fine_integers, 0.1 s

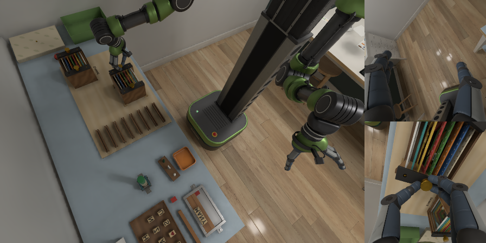R 658 -332 150, 13 6 -99, 88 45 15, 14, tips 0 -16 144, 12 14 146, -12 15 146. L 336 535 349, -18 68 -71, 67 -45 -59, 126, tips 0 75 145, 12 -74 147, -12 -74 147. Base. Camera 812 357 917, -30 -30 -91, -83 55 9
65802,-33169,15030,15968,26065,1871,1379,0,-1615,14450,1152,1409,14619,-1152,1539,14613,33631,53460,34946,-21737,-9456,-1471,12610,0,7516,14544,1152,-7407,14654,-1151,-7407,14654,0,0,0

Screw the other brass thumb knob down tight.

65787,-33120,15117,22838,20018,1397,49,0,862,13265,1151,-411,13835,-1152,-315,13825,33640,53443,34955,-21740,-9460,-1471,12610,0,7520,14542,1152,-7410,14652,-1152,-7410,14652,0,-10,-3
